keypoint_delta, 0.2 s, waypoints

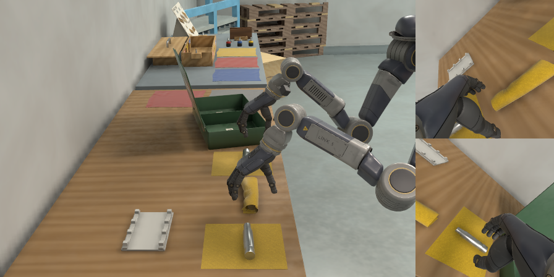R 137 590 1461, 1 100 0, -100 1 6, 50, tips 15 14 124, 21 79 126, 4 79 125, -12 80 122, -28 81 109. L 103 631 1143, 11 99 -1, 99 -11 -10, 90, tips 15 6 125, 21 -99 126, 4 -99 125, -13 -99 121, -28 -99 105. Base. Camera 1542, -1 38 92, 100 4 0

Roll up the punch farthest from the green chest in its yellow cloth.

R500500500505500500496500501t500500500i500500500m500500500r500500500l501500500 L518503461499501502498498498t500500500i500500500m500500500r500500500l500500500 B500500500
